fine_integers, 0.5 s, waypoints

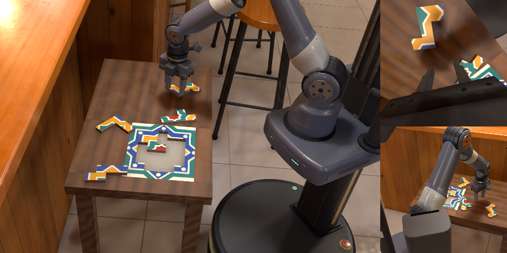R 349 -358 826, 0 1 -100, -46 89 1, 47. Camera 975 733 1762, -41 -63 -66, -87 48 8
34877,-35779,82584,-7397,30515,100,4713

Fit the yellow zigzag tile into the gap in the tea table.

28341,-41077,80608,-4465,31149,51,4713
